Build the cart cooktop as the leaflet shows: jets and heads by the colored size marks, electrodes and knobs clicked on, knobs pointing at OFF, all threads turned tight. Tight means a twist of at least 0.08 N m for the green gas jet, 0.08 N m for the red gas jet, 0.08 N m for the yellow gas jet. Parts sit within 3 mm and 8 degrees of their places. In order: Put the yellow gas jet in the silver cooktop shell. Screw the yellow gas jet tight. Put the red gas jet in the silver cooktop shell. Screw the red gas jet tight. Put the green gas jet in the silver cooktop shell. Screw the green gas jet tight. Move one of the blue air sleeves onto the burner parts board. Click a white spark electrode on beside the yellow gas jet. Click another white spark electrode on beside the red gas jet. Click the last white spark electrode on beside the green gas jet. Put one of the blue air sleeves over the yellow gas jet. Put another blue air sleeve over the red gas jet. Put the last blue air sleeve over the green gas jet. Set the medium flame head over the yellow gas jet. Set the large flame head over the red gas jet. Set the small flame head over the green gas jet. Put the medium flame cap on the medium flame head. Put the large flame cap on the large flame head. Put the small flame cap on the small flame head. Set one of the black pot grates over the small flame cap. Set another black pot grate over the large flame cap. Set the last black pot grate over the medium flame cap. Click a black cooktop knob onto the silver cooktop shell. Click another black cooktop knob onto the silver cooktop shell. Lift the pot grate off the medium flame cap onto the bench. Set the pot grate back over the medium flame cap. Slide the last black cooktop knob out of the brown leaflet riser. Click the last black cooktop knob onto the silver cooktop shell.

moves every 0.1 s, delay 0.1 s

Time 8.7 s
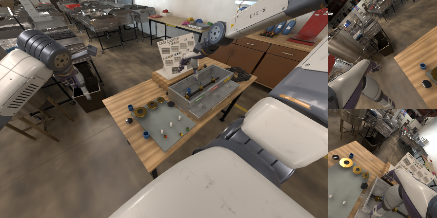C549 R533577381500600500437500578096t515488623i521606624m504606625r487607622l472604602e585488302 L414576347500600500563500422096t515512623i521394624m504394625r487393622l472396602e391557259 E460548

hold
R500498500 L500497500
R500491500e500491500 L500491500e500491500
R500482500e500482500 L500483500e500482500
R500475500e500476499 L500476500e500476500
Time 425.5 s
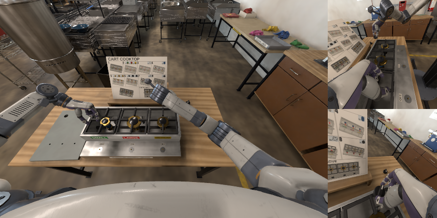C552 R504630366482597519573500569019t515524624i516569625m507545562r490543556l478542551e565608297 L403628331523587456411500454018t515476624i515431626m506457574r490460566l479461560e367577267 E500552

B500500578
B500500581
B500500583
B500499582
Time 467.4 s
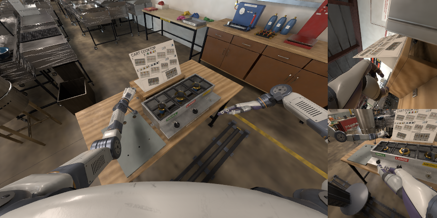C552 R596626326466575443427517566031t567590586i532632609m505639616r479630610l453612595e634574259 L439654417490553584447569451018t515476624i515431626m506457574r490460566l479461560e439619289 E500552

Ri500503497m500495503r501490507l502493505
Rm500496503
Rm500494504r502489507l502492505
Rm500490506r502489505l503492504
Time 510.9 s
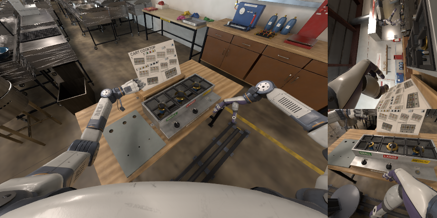C552 R587631341468580450450530581096t515488623i521604625m504607625r488607622l472604602e631577266 L465621398546531583417550527009t515470624i516436625m506456575r490460566l478461560e418617286 E500552

R487501530504519494500
R488499529505519496500
R490497529505519497500
R491496528505519499500
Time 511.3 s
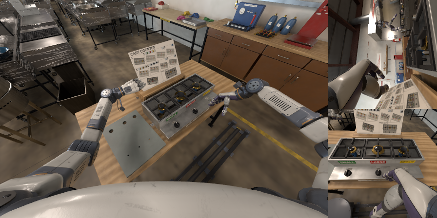C552 R581632354462585464475529593096t515488623i521604625m504607625r488607622l472604602e629577270 L465621398546531583417550527009t515470624i516436625m506456575r490460566l478461560e417617286 E500552

R493496526506519500500
R495495525506519501500
R497493524505519501500
R499492523505519502500
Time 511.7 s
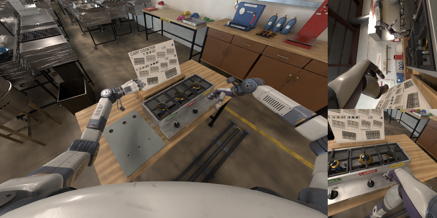C552 R579630366455587481502522598096t515488623i521604625m504607625r488607622l472604602e627578273 L465621398546531583418550527009t515470624i516436625m506456575r490460566l478461560e417617286 E500552

R500491522506519503500
R502491520506518503500
R503491519506518504500
R505491517506518505500
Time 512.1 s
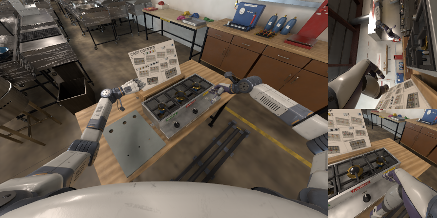C552 R579626376449586501527515595096t515488623i521604625m504607625r488607622l472604602e626579274 L465621398546531583418550527009t515470624i516436625m506456575r490460566l478461560e417617286 E500552

R507491516506518505500e500500500
R509490515506518505500
R510490514506518506500
R511491512506518506500
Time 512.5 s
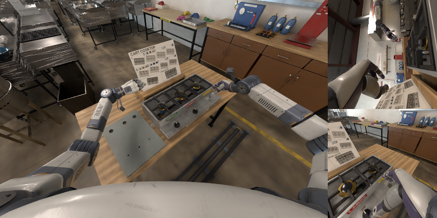C552 R582622383446581522549509586096t515488623i521604625m504607625r488607622l472604602e626579273 L465621398546531583418550527009t515470624i516436625m506456575r490460566l478461560e417617286 E500552

R512491511506518506500
R513491509506518507500
R515492508506518507500
R516493507507518507500
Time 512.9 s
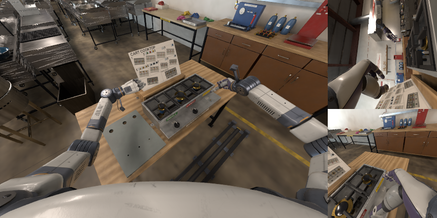C552 R587618388447573543569508572096t515488623i521604625m504607625r488607622l472604602e626582272 L465621398546531583418550527009t515470624i516436625m506456575r490460566l478461560e417617286 E500552

R517493505507517507500
R518493503506517507500
R519494502506517507500
R520495500507517507500e500506494
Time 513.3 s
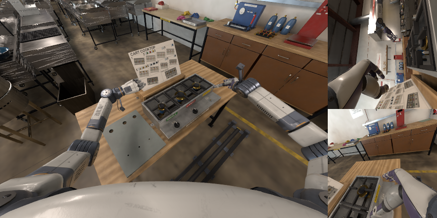C552 R595614391453564561584510554096t515488623i521604625m504607625r488607622l472604602e625585270 L465621398546531583418550527009t515470624i516436625m506456575r490460566l478461560e417617286 E500552

R521496498507517507500
R523496496507518507500
R521497495506517507500
R519498495505514506500
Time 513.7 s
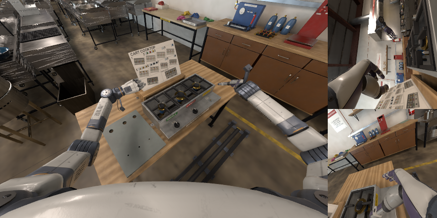C552 R604612390465553577593514533096t515488623i521604625m504607625r488607622l472604602e625588267 L465621398546531583418550527009t515470624i516436625m506456575r490460566l478461560e417617286 E500552

R515499496504511504500
hold
R502500499
hold
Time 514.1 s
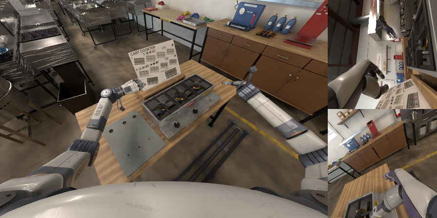C552 R609612389473547584596517522096t515488623i521604625m504607625r488607622l472604602e625591265 L465621398546531583418550527009t515470624i516436625m506456575r490460566l478461560e417617286 E500552

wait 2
R499500501e492514499
Re485526497
Re479532497
Re477531497
